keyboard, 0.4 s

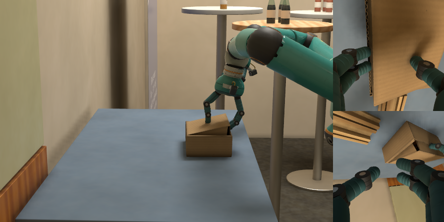R 202 351 1866, -47 72 -51, 57 -19 -80, 23, tips 0 -21 145, 12 19 146, -12 19 147. L 169 423 1674, -21 98 1, -98 -22 2, 54, tips 0 40 146, 12 -32 146, -12 -31 146. Base. Camera 510, 0 23 97, 100 0 0

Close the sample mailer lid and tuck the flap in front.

L> d4 f18 x28 thumb 0 -12 -4 index 0 7 -1 middle 0 6 -1
